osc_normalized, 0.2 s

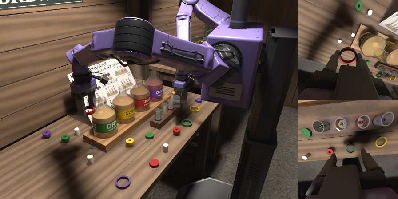R 266 -57 132, 0 0 -100, -7 -100 0, 78. L 536 327 231, 1 0 -100, 3 -100 0, 54. Base. Camera -14 917 671, 38 -80 -46, -91 -42 -1

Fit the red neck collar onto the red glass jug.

[-0.099, -0.013, -0.190, -0.015, -0.005, -0.008, -0.66, -0.033, -0.271, 0.114, 0.000, 0.000, 0.000, 0.06, 0.000, 0.000, 0.000]
